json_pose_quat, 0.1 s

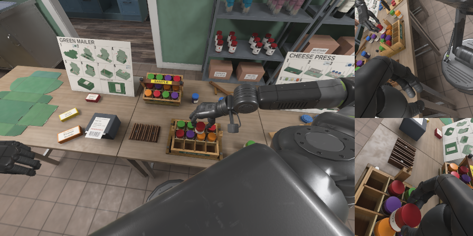R 274 -261 957, 2 1 -100, 71 71 2, 34, tips 15 22 124, 24 71 126, 6 71 125, -10 42 56, -22 42 51. L 333 319 1048, 0 0 -100, 33 94 0, 10, tips 15 -34 125, 24 -60 125, 6 -59 125, -10 -40 66, -21 -39 59. Base. Head -27 56. Camera 54 -32 1459, 50 -25 -83, -45 -89 0
{"right": {"position": [0.274, -0.261, 0.957], "rotation": [0.007, 0.384, 0.923, 0.008], "gripper": 0.034, "thumb": [0.015, 0.022, 0.124], "index": [0.024, 0.071, 0.126], "middle": [0.006, 0.071, 0.125], "ring": [-0.010, 0.042, 0.056], "little": [-0.022, 0.042, 0.051]}, "left": {"position": [0.333, 0.319, 1.048], "rotation": [0.001, 0.169, 0.986, -0.001], "gripper": 0.010, "thumb": [0.015, -0.034, 0.125], "index": [0.024, -0.060, 0.125], "middle": [0.006, -0.059, 0.125], "ring": [-0.010, -0.040, 0.066], "little": [-0.021, -0.039, 0.059]}, "base": [0.000, 0.000, 0.000], "head": [-0.472, 0.977]}

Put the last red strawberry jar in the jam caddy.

{"right": {"position": [0.260, -0.228, 0.956], "rotation": [0.006, 0.243, 0.970, 0.009], "gripper": 0.019, "thumb": [0.017, 0.040, 0.120], "index": [0.023, 0.061, 0.124], "middle": [0.005, 0.065, 0.123], "little": [-0.021, 0.041, 0.052]}, "left": {"thumb": [0.015, -0.035, 0.125]}}
